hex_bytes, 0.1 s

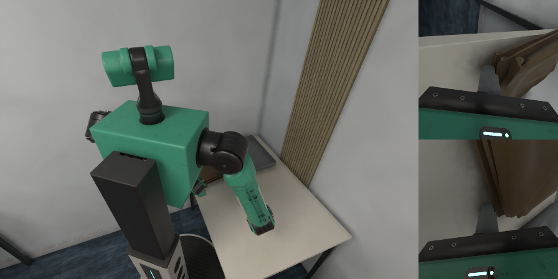R 109 1060 943, -15 82 55, -29 -57 77, 0. L -77 1060 849, 5 79 61, -29 -57 77, 0. Base. Camera 1080, -2 62 79, 100 2 0

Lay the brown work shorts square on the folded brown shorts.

80080F80B800800800FF5804823819800800800FFF800800800
